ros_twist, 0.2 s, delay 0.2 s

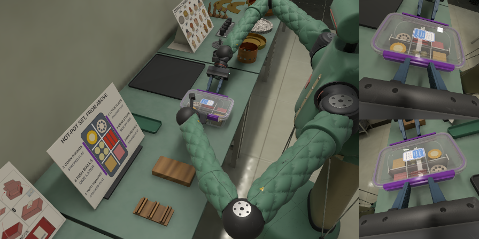R 579 -90 910, 10 82 -57, 99 -12 0, 40. L 604 111 910, -10 -81 -57, -99 13 0, 40. Base. Camera 408 1195 1863, 19 -72 -67, -97 -26 0

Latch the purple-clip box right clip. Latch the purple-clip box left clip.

right_twist: {linear: {x: -0.004, y: -0.006, z: 0.000}, angular: {x: 0.00, y: 0.00, z: -0.03}}
right_gripper: {position: 0.040}
left_twist: {linear: {x: 0.000, y: 0.007, z: 0.002}, angular: {x: 0.00, y: 0.00, z: 0.00}}
left_gripper: {position: 0.040}
cmd_vel: {linear: {x: 0.000, y: 0.000}, angular: {z: 0.00}}
